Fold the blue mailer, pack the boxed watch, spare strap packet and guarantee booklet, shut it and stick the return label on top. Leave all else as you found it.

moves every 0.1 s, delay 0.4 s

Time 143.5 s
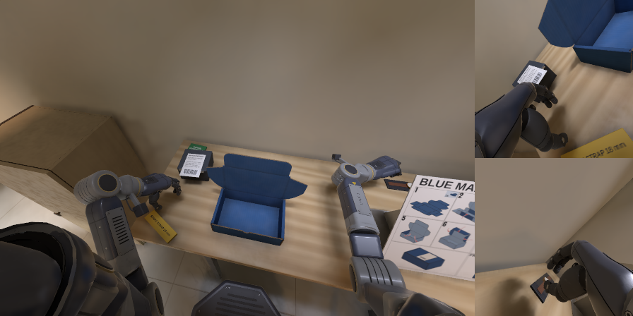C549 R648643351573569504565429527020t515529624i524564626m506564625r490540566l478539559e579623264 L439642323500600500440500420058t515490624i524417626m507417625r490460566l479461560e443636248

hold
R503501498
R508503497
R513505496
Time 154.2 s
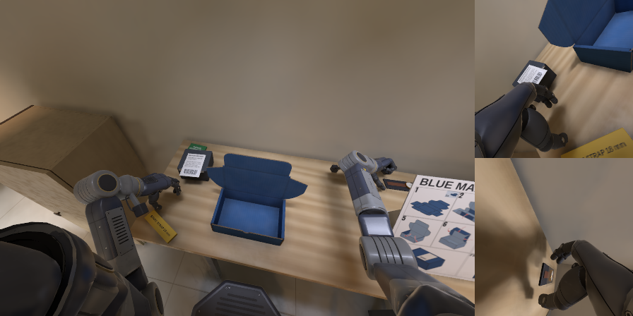C549 R650652350568562461557488581068t515505625i524588626m506588626r490540566l478539559e585616271 L439642323500600500440500420058t515490624i524417626m507417625r490460566l479461560e443636248

Rt500511499i499494500m500494499r500501498l501500498
R500499499t500501500i500500499m500499500r500501500l501500500
Rt500507500i500496500m500495500r500500499l500500499
Rt500501500i500498500r500500501l500500501
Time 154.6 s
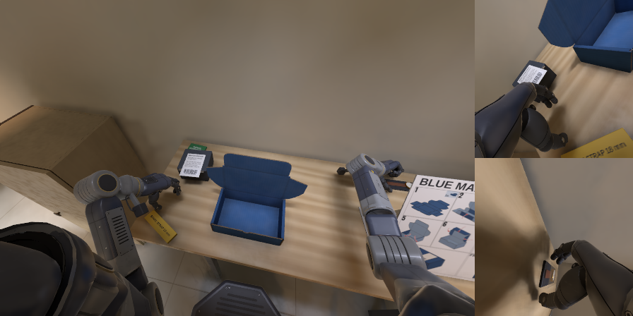C549 R656654348568562461557488581063t515508625i524587626m506586626r490540566l478539559e587615271 L439642323500600500440500420058t515490624i524417626m507417625r490460566l479461560e443636248

Rt500504500i500489500m500495500
Rt500503500i500495500m500495500r500500501
Rt500504500i500499500m500495500
Rt501508499i500498500m500497499
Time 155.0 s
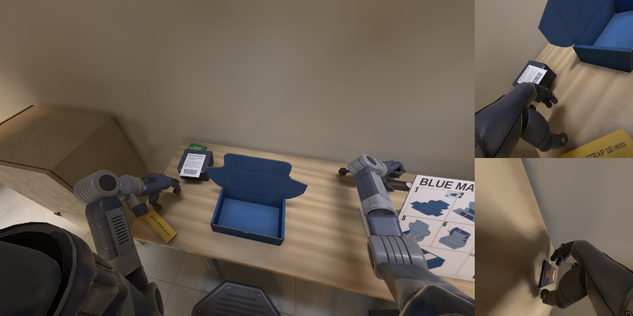C549 R657654348568562462557488581054t515514624i524584625m506582625r490541565l479539559e587615271 L439642323500600500440500420058t515490624i524417626m507417625r490460566l479461560e443636248

Rt501516497i499493499m500495498r500500497l500500497
Rt501521495i499487498m500492497l501500497
Rt501519496r500500497
Rt502518496i499482498m500494499r500500497l501501498
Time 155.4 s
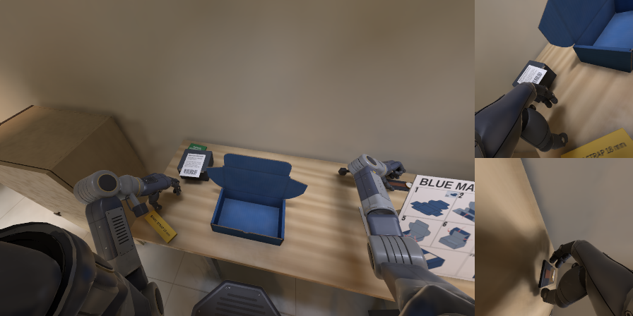C549 R657654348568562462557488581047t515516625i524580626m506576625r490540566l479539559e587615271 L439642323500600500440500420058t515490624i524417626m507417625r490460566l479461560e443636248

Rt502516497l501500498
Rt502513498i498485499m500499501r500500497l500500498
Rt502511498i498486498m500501501r500500497l500500498
R499499499t502507499i498489498m500503501l500500498
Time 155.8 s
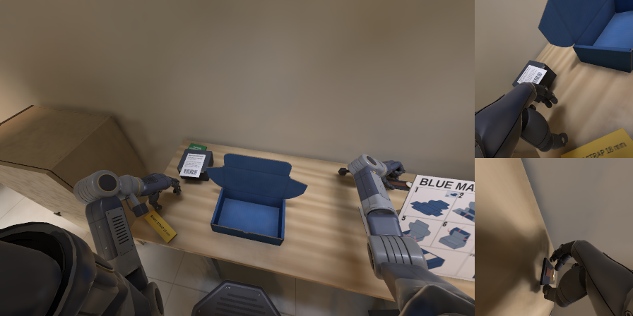C549 R657654348568562462557488581038t514522623i524582625m506568622r490540563l479539557e587615271 L439642323500600500440500420058t515490624i524417626m507417625r490460566l479461560e443636248

R494499500t502506499i499490499m500504501r500501497l500501498
R488498501t502504500i499491499m500504501l500501498
R478497503
R470498505t501506499i499490499r499501499l500501499
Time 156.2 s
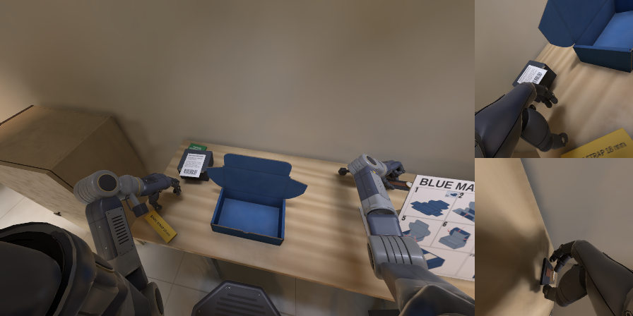C549 R657654348568562462557488581037t514522624i524582626m506566623r490540560l479540554e587615271 L439642323500600500440500420058t515490624i524417626m507417625r490460566l479461560e443636248

R465499506t501508499
R463499506t500509499r499501499
R462499506t500510499m500499500r500502499
R463499506
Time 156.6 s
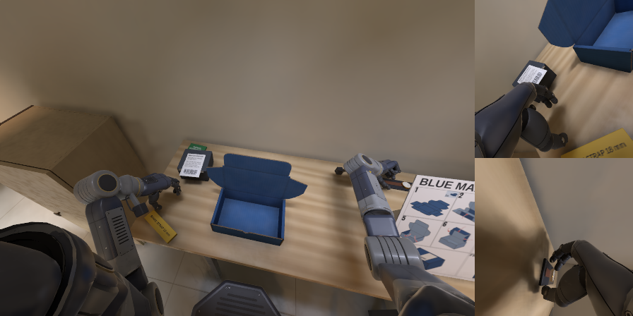C549 R649654349568562462557488581042t516519624i524580625m506571624r490541557l479541552e584617271 L439642323500600500440500420058t515490624i524417626m507417625r490460566l479461560e443636248

R463499506t501510498
R463499506t502509498
R465499506t502508499i499492499m500501500
R469500505t501507499
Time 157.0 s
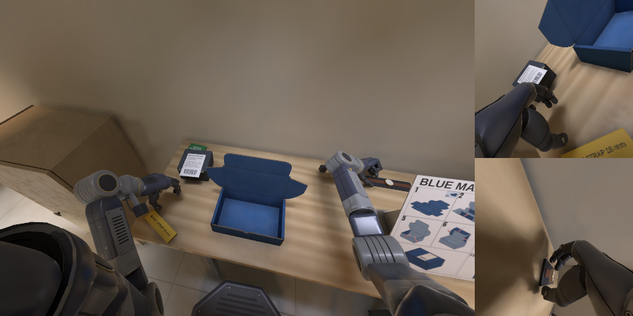C549 R633654353568562462557488581041t515519624i524580625m506571624r490543556l478541551e579618272 L439642323500600500440500420058t515490624i524417626m507417625r490460566l479461560e443636248

R477500504t501508499i499491499
R485500502t501509499
R493500500t501510499i499490499m500499500
hold
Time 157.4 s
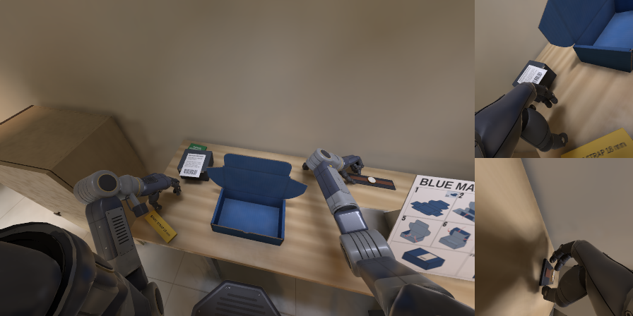C549 R618654356568562462557488581041t516519624i524580625m506570624r490543556l478541551e573618276 L439642323500600500440500420058t515490624i524417626m507417625r490460566l479461560e443636248

R500499499
Ri499491499
Rt501507499i499494500
Rt500502500i500498500
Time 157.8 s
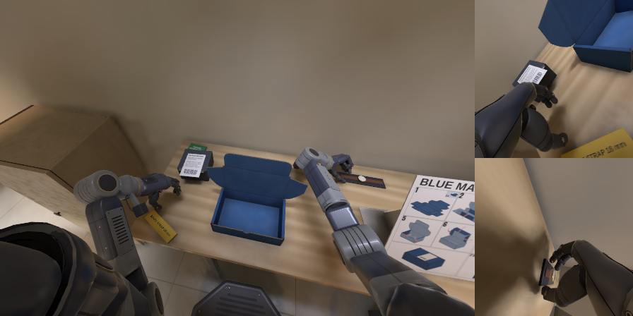C549 R612654357568562462557488581041t516519624i524580625m506571624r490543556l478541551e571618277 L439642323500600500440500420058t515490624i524417626m507417625r490460566l479461560e443636248

Rt500499500i500501500m500501500
Rt500497500i500502500m500503500
Rt500496500i500503500m500504500
Rt500496500i500504500m500505500
Rt500492500i500507500m500512501r500498503l500499502
Ri500503500r500499503l500498505
Ri500499500m500508501r500498506l500499504
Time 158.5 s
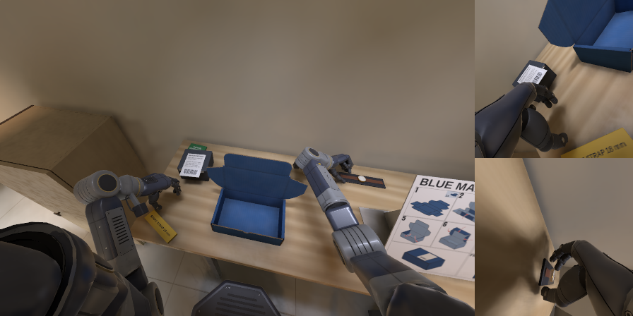C549 R612654357568562462557488581046t515517625i524583626m506572624r490543556l478541551e571618277 L439642323500600500440500420058t515490624i524417626m507417625r490460566l479461560e443636248

Rr500499503
Rt500496500i500501500m500504500r500500502l501500502
Rt500497500r500500502
R500499499500500501500t500497500m500504500
